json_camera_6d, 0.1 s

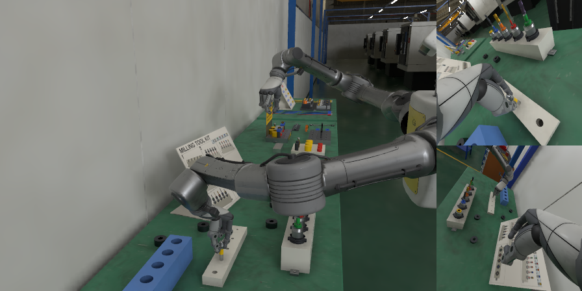R 219 -133 1565, 2 97 25, -65 20 -73, 8, tips 17 34 123, 18 68 124, 7 47 80, -11 43 71. L 9 289 1102, 2 97 25, -65 20 -73, 5, tips 16 -35 134, 17 -65 135, 7 -47 80, -11 -43 71. Base. Camera 627, -2 -97 -25
{"right": {"position": [0.219, -0.133, 1.565], "rotation": [0.761, 0.147, -0.632, -0.648, 0.205, -0.733], "gripper": 0.008, "thumb": [0.017, 0.034, 0.123], "index": [0.018, 0.068, 0.124], "middle": [0.007, 0.047, 0.080], "ring": [-0.011, 0.043, 0.071]}, "left": {"position": [0.009, 0.289, 1.102], "rotation": [0.761, 0.146, -0.632, -0.648, 0.205, -0.733], "gripper": 0.005, "thumb": [0.016, -0.035, 0.134], "index": [0.017, -0.065, 0.135], "middle": [0.007, -0.047, 0.080], "ring": [-0.011, -0.043, 0.071]}, "base": [0.000, 0.000, 0.000]}

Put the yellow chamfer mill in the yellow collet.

{"right": {"position": [0.218, -0.133, 1.565], "rotation": [0.761, 0.147, -0.632, -0.649, 0.205, -0.733], "gripper": 0.008, "thumb": [0.017, 0.033, 0.123], "index": [0.018, 0.068, 0.124], "middle": [0.007, 0.047, 0.080], "ring": [-0.011, 0.043, 0.071]}, "left": {"position": [0.009, 0.289, 1.102], "rotation": [0.761, 0.146, -0.632, -0.648, 0.205, -0.733], "gripper": 0.000, "thumb": [0.017, -0.038, 0.134], "index": [0.017, -0.060, 0.135], "middle": [0.007, -0.047, 0.080], "ring": [-0.011, -0.043, 0.071]}, "base": [0.000, 0.000, 0.000]}
